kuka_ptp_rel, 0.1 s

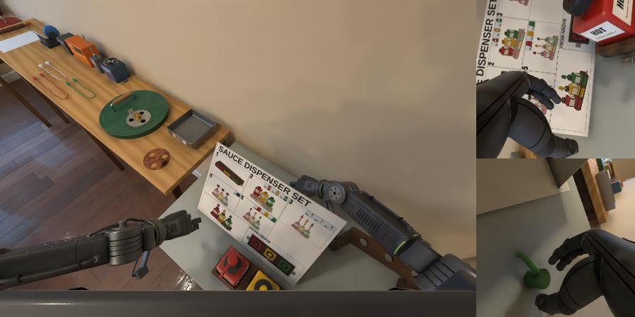R joints 11 41 -38 81 64 -30 -64, 480 -246 38, 32 -15 -94, 43 90 0, 40, tips 12 13 104, 20 65 105, 5 66 105, -8 34 55, -18 33 50. L joints 18 68 -75 132 2 -34 8, 310 160 152, 41 11 -91, -26 97 0, 50, tips 12 -8 105, 20 -70 105, 5 -71 105, -8 -34 55, -18 -33 50. Torso joints 928. Base. Head 0 55. Camera 124 0 768, 57 0 -82, 0 -100 0

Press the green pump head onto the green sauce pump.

R: PTP_REL {A1 0.17, A2 -0.45, A3 -0.23, A4 -0.83, A5 0.00, A6 0.28, A7 -0.48}
R: GRIP(19.6)
R: SET_thumb({thumb_x 0.0, thumb_y 2.3, thumb_z 0.0})
R: SET_index({index_x 0.0, index_y -3.0, index_z 0.1})
R: SET_middle({middle_x 0.0, middle_y -3.3, middle_z 0.0})
L: GRIP(50.1)
